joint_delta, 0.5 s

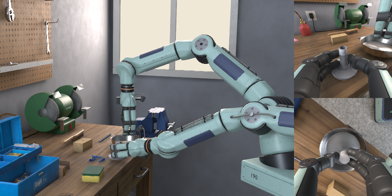R joints 75 34 30 67 -54 81 -144, 374 -809 80, 0 0 -100, 22 97 0, 17, tips 0 -20 176, 15 19 178, -15 21 178. L joints -69 103 -31 38 -23 -25 146, 484 -674 38, 30 -92 -26, -95 -31 0, 15, tips 0 21 177, 15 -15 177, -15 -19 177. Torso joints 516. Camera 1317 1010 573, -49 -86 -17, -87 50 2

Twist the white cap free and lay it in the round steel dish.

R512523512516491462528485t500506498i500496499m500496499 L501502500497502500499485t500474488i500519491m500524490 T501
